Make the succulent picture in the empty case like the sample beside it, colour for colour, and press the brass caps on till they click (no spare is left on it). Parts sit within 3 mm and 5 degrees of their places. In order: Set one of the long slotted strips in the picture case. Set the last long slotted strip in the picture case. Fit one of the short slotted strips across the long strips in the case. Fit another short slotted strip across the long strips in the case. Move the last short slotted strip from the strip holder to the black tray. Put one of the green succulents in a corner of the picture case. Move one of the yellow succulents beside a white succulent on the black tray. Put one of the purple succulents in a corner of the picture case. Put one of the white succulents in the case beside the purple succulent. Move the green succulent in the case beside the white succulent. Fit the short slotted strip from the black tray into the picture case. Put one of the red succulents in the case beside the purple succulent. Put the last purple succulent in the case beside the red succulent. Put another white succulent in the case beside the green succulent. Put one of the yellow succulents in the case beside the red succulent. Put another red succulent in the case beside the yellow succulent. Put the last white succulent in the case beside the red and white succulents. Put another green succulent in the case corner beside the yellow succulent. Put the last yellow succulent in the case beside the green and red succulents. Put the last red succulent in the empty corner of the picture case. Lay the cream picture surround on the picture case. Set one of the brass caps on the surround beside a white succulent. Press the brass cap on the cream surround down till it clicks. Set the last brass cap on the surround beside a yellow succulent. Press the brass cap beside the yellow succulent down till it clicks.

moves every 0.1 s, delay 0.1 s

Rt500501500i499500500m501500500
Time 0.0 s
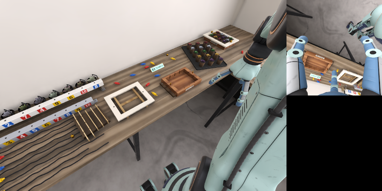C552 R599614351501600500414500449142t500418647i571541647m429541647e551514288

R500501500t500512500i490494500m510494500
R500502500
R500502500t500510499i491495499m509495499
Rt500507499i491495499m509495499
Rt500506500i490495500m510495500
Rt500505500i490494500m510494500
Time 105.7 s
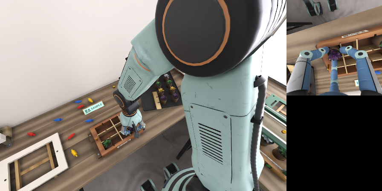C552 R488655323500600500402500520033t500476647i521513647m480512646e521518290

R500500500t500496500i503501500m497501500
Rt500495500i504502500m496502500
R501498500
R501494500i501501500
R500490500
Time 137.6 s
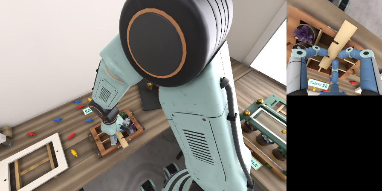C552 R469658316500600500416500445025t500473633i516510631m488510631e511522290

hold
R500500500
hold
Rm502496499
Rt500504498i501500500m499498500
Rt500500499i506502501m492502501
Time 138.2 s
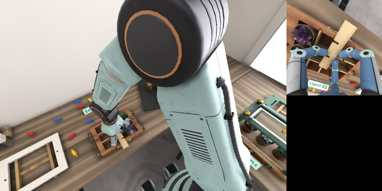C552 R469658316500600500416500445025t500473633i516510631m488510631e511523291

Rt500498499i508504501m487504501
R500498500i508504501m487504501
R500493500t500498500i505502501m491504501
R500486500m497502501
R500477500
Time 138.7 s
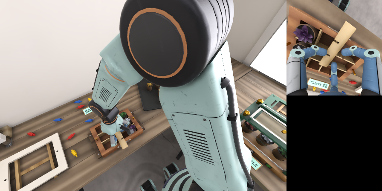C552 R469656316500600500416500445042t500471633i525514632m474514633e512522290

R500470500m501500500
R500474500
R500482500499499500500
R499491500
R499497500500500500500
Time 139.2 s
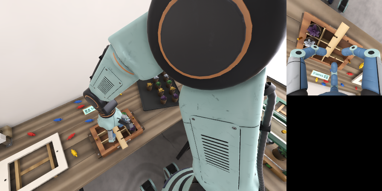C552 R469644316500600499417500445043t500471633i525514632m475515633e519517285

hold
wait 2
Rt500494505i505503505m495503505
Rt500482512i519511514m481511514
Rt500462515i531518515m469518515
Rt500460509i535520508m465520508
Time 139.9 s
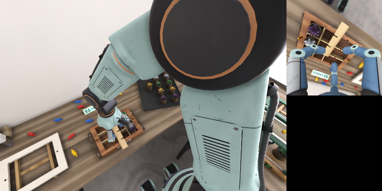C552 R469644316500600500417500445058t500463639i532518639m468519640e519517284

Rt500471501
Rt500483498i516509498m484509498
Rt500492498
hold
R500500500500501500500t500505500i495497500m504497500
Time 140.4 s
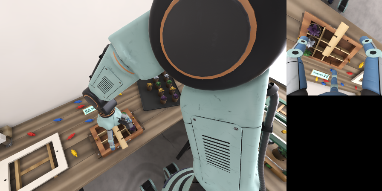C552 R469644316500600500417500445142t500419647i570540647m430541647e519517284

R500500500500509500500t500515500i489494500m511494500
R500500500500518500500t500513500
R500500500500530500500t500509499i491495499m508495499
R500500500500541500500t500505499i491495499m508495499
R500500500500548500500t500504500i490494500m509495500
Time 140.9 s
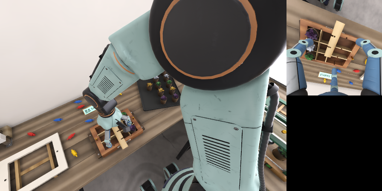C552 R469644316500600500405500469120t500433647i559534647m440534647e519517284

R500500500500551499500t500505500i489494500m510494500
R500500500500552499500t500506500i489494500m510494500
R500500500500551500500t500508500i489494500m510494500
R500500500500552500500t500508500i489494500m510494500
R500500500500553500500t500508500i490494500m510494500
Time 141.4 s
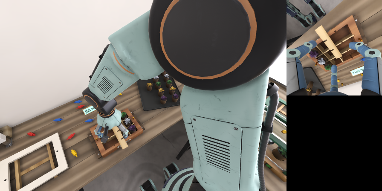C552 R469644316500600500419500558091t500442647i543525646m455526647e519517284

R500500500500554500500t500508500i490494500m510494500
R500500500500552499500t500508500i490494500m511494500
R500500500500552499500t500512500i490494500m511494500
R500500500500551500500t500512500i490494500m511494500
R500500500500551500500t500512500i496497500m510495500
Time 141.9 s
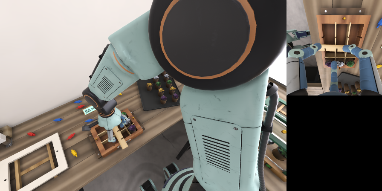C552 R469644316500600500502500600058t500456647i528516647m471517647e519517284

R500500500500548500500t500512500i495497500m505497500
R500500500500540500500t500512500m503498500
R500500500500532499500t500503499i495497498m506497498
R500500500500523499500t500510496i484491493m516491493
R500500500500515500500t500503499i496498499m504498498
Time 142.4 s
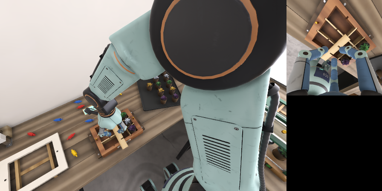C552 R469644316500600499574500567032t500473646i520511646m480511647e519517285

R500500500500508500500t500510497i491495496m508495495
Rt500499503i508505504m491505504
R500500500t500498502
hold
hold
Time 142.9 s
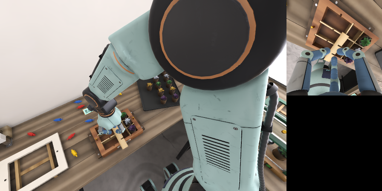C552 R469644316500600499583500556024t500478646i516509646m483510646e519517285

hold
hold
R500500500501500499500
R500501499502500498500
R500502499503500496500
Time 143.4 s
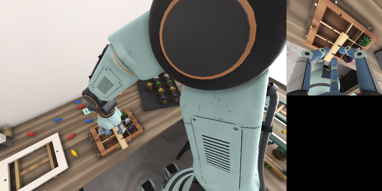C552 R469644316501600500583499556030t500477646i520511647m480512647e519517284

R500502498504501494500
R500502498505501492500
R500503498506500491500
R500504498506501490500
R500504498507501489500
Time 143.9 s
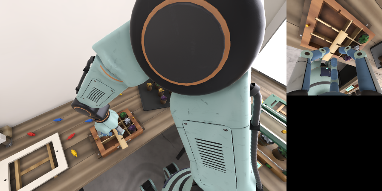C552 R469645315514599509582483554030t500477646i520511647m480512647e515519284

R500504497508501487500
R500504497508501487500
R500505497508501488500
R500504498508500488500
R500504498507500489500
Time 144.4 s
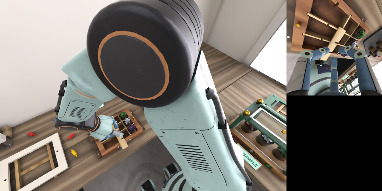C552 R470647314536591522577458548030t500477646i520511647m480512647e504524284

R500504498506501491500
R500503498505501492500
R501502498504500494500
R500502499503500496500
R500502500502500497500
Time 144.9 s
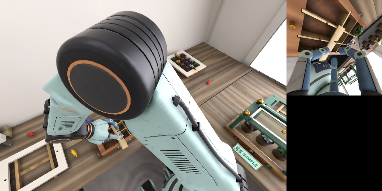C552 R470649313549582530569442543030t500477646i520511647m480512647e495530284

R500501500501500498500
hold
hold
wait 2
R500502498
R501504496500500499500
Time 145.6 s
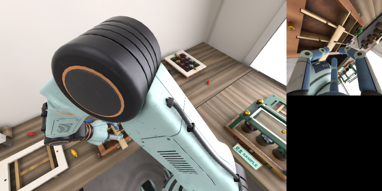C552 R470649313551580531568440542030t500477646i520511647m480512647e493531283

R501506497
R500508499501500499500
R500509500501500498500
R500508500501500498500
R500508501502500497500
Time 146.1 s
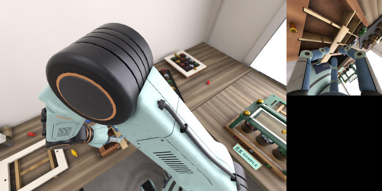C552 R471652312553579532567438541030t500477646i520511647m480512647e490533284

R501508501503500497500
R503506502503500496500
R504504502502500496500
R503503502502500497500
R503502502501500498500
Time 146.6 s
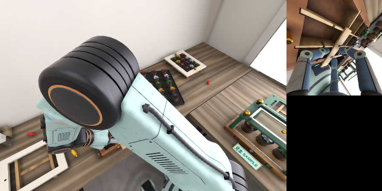C552 R472656313558574535563432539030t500477646i520511647m480512647e485538284

hold
hold
hold
R500499500t500504501i495497500m505497500
R500498500
R500497500t500505500i495497500m505497500
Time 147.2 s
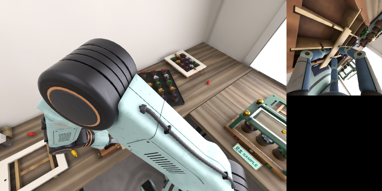C552 R473656314559572536562431538028t500478647i519511647m481511647e485538284

R500496500t500506500i495497500m505497500
R500495500t500506500i495497500m505497500
R500494500t500506500i495497500m505497500
R500494500t500506499i495497499m505497499
R500494500t500506499i495497499m505497499
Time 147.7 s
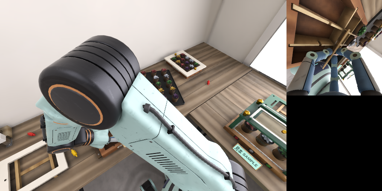C552 R473654314559572536562431538010t500487647i511506647m489507647e486537284

R500495500t500501499i499499499m505497499
R500495500m505496499
R500496500t500503499i498498499m501498499
Rt500507497i494496497m504497497
R500499500t500511496i490494495m507495495
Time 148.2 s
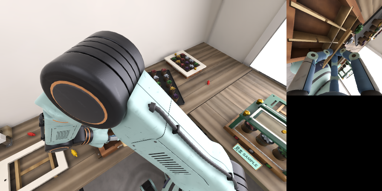C552 R473651314559572536562431538005t500488647i509506647m493505647e487535283

Rt500510495i491493494m508494494
Ri492493495
hold
Rt500510495i491492494m509492494
R500500500500500501500t500515491i485489489m515489489
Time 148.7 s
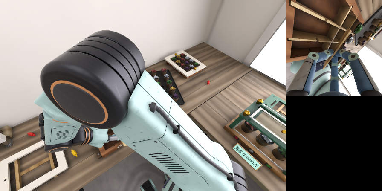C552 R473651314559572536562431538002t500490647i506505646m494505646e488535283

R500499500499500503500t500516491i484488488m516488488
R500498500497500505500
R500498501496500507500i485488489
R501497501494500509500
R501497501493500510500
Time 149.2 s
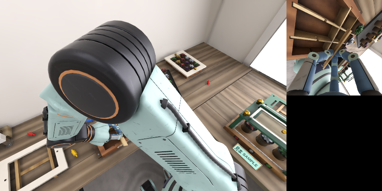C552 R472650314553579533567438541000t500490646i506505646m494505646e491532284

R501496501492500512500
R501496501491500514500
R502496501491500515500
R502496501491500516500
R501496501491500515500
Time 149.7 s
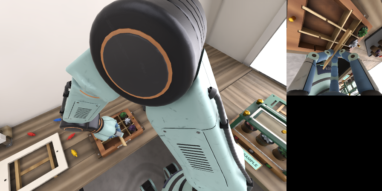C552 R472649314531593519579463549000t500490646i506505646m494505646e505524284

R500496502491500515500i486487489
R500497502492500513500
R501497501493500511500
R500498500494500509500m515487489
R501498500495500508500i483489488m517489488
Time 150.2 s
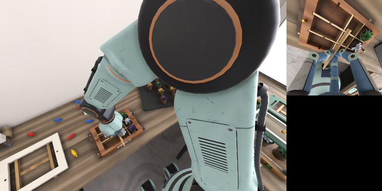C552 R472647314508600505585491553000t500490646i506505646m494505646e517518284

R500498501497500506500
R500499501498501504500
hold
R500500500499500500500
hold
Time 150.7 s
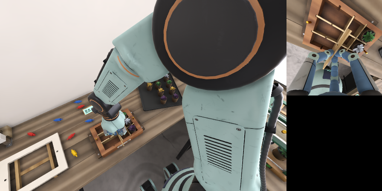C552 R472646314500600500585500552000t500490646i506505645m494505646e520517284

hold
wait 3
R496501500t500521487i477485481m523485480
R491502501500499500500t500523486i475484479m525484479
R485503502499498501500m525484478
R481504503498498501500t500523485
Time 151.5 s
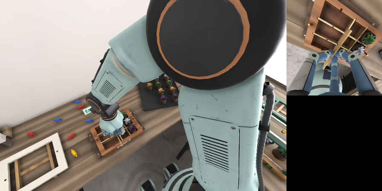C552 R470647315500600500585500553000t500491646i505505645m495505645e519517285

R479504503498498501500
R480505503499498501500
R487506502
R492506501500499500500
hold
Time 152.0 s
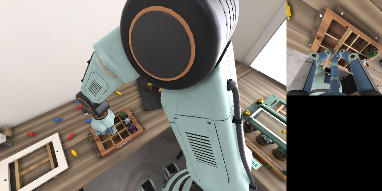C552 R460650316499600497583502556000t500491646i505505645m495505645e512521288

hold
R500500500
hold
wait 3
R503500502
R505500503501501500500
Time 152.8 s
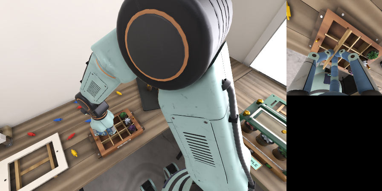C552 R460650316499600497583502556000t500491646i505505645m495505645e511522289

R505502504502501500500
R505505503502500499500
R503506502501500499500
R501506501
hold
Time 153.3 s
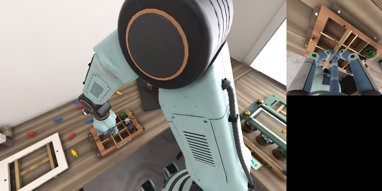C552 R462652318500600500583500556000t500491646i505505645m495505645e511522289

Ri475484479
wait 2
Rt500512494i486491491m514491491
Rt500499500i499500500m501500500
Rt500498500i502501500m498501500
Rt500496500i503502500m497502500
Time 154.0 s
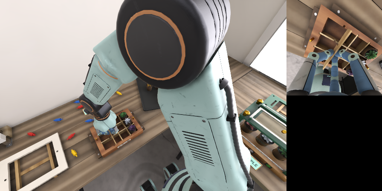C552 R462652318500600500583500556001t500490647i506505646m494505646e511522290

Ri503502499m497502499
hold
Ri503501500m497501500
Rt500499500i504500501m497501501
Rm497500501
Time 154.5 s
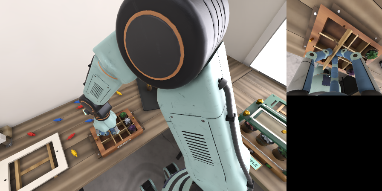C552 R462653318500600500583500556010t500486647i509508645m490508645e510523290

hold
hold
R500497502m499500500
R500495504
R500496503
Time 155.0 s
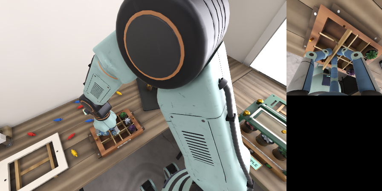C552 R462652318500600500583500556013t500485647i512507646m487507646e511522290

hold
hold
hold
Rt500505500i497498500m504498500
hold
Rt500505500i496498500m504498500
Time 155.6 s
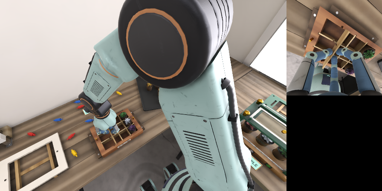C552 R462651319500600500583500556010t500487647i511507646m489507646e511522290

Rt500500499i496498500m504497500
Rt500500499i496497500m499500500
Ri496497500
Ri499499500m501499500
Rt500509495i490493493m512492493
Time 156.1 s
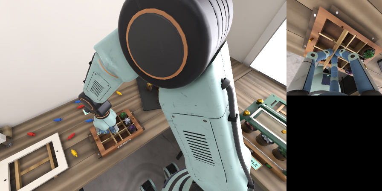C552 R462651319500600500583500556006t500487647i507505647m490506647e511522290

Rt500518490i480488484m522486485
Rt500523486i474484477m526484478
R499498500m525485479
R500496500t500521487
R500494500
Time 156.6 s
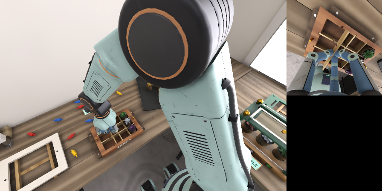C552 R462651319500600500583500556000t500490646i505504645m495504645e511522289

R500494500
R500496500
R500498500
hold
hold
hold
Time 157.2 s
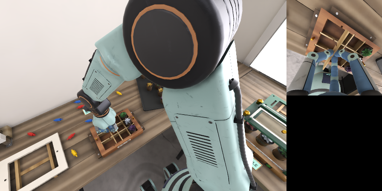C552 R462649319500600500583500556000t500490645i505504645m495504645e513521289

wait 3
R498503499500501500500
R495506497499501500500
R494506496498501500500
R495505496498501500500
R497505498
R499505499
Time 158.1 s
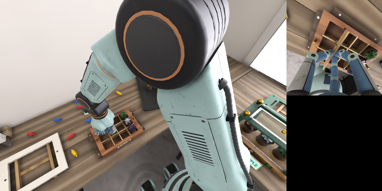C552 R460651317500600498584501554000t500490645i505504645m495504645e510523290

R500505500
R501506500
R501505500
R500504500
R500503500
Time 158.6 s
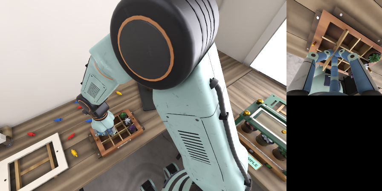C552 R460654317500600497584501554000t500490646i505504645m495504645e509524291

R501503500
hold
hold
R501496499
R501491499
